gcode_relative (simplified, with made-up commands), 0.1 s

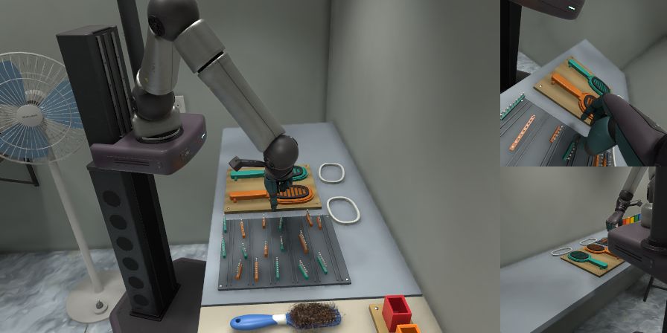R 412 -71 66, 0 0 -100, -28 96 0, 17, tips 15 25 124, 16 69 125, 6 43 73, -10 40 65, -21 39 59. Base. Camera 604 -876 647, -26 83 -49, 96 27 -6

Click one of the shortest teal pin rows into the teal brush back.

G91 G1 X9.2 Y-19.5 Z-1.5 A0.0 B0.0 C0.0 S19.8
